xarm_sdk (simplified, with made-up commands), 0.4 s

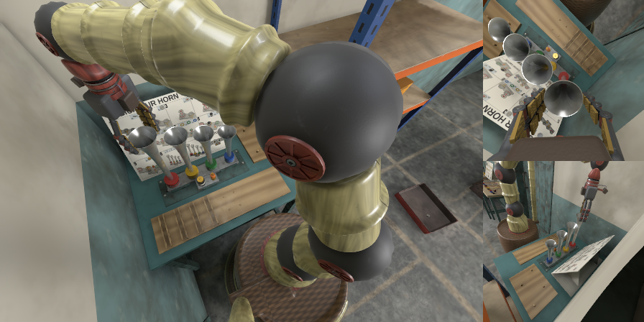R 466 293 331, 1 0 -100, -74 68 -1, 78. Camera 38 169 783, 47 -20 -86, -39 -92 0
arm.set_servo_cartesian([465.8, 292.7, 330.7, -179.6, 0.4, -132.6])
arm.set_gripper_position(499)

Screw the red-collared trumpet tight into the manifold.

arm.set_servo_cartesian([464.9, 291.6, 330.0, -180.1, 0.2, -132.1])
arm.set_gripper_position(597)
